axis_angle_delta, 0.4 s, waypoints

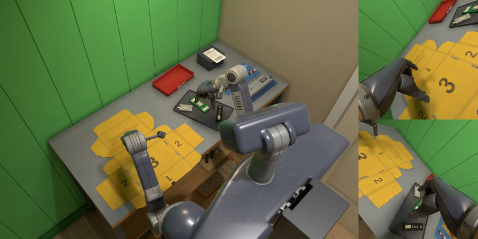R 496 -296 159, 1 2 -100, 93 36 2, 49, tips 15 2 126, 16 88 128, 6 44 73, -10 40 65, -21 39 58. L 531 61 112, 1 -1 -100, -93 35 -2, 59, tips 15 4 125, 15 -95 126, 6 -43 74, -10 -40 65, -21 -39 59. Base. Camera -107 391 1147, 48 -42 -77, -67 -74 -1

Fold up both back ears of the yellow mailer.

right position: 2.8 4.5 -1.6; rotation: 0.05 -0.04 1.00 17.3; gripper: 5.5; thumb: 0.0 -0.2 -0.2; index: 0.0 0.7 -0.3; middle: 0.0 0.0 0.2; ring: 0.0 0.0 0.2; little: 0.0 0.0 0.1
left position: 1.9 2.9 -0.3; rotation: -0.03 -0.03 -1.00 17.3; gripper: 5.6; thumb: 0.0 -0.3 0.0; index: 0.0 0.2 -0.1; middle: 0.0 0.0 0.1; ring: 0.0 0.0 0.1; little: 0.0 0.0 0.1
base: 0.0 0.0 0.0
